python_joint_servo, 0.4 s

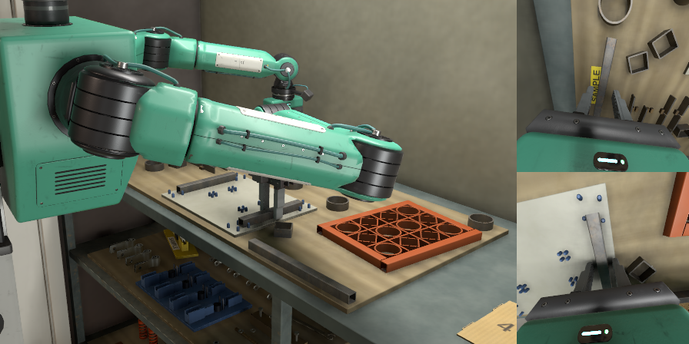R joints 74 22 -89 106 -106 89 76, 500 -18 896, 0 0 -100, 13 -99 0, 36. L joints 88 33 -98 56 -87 81 -65, 767 335 939, 0 1 -100, -100 -4 0, 36. Torso joints 663. Base. Camera -190 -1064 1422, 50 80 -33, 85 -53 1
right.servo_j([1.293, 0.392, -1.558, 1.847, -1.849, 1.546, 1.326])
right.gripper.move(0.036)
left.servo_j([1.528, 0.580, -1.706, 0.969, -1.517, 1.419, -1.141])
left.gripper.move(0.036)
torso.move(0.663)
base.move(0.000, 0.000, 0.000)

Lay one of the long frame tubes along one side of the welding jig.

right.servo_j([1.294, 0.394, -1.556, 1.848, -1.844, 1.549, 1.325])
left.servo_j([1.490, 0.620, -1.705, 0.930, -1.522, 1.384, -1.217])
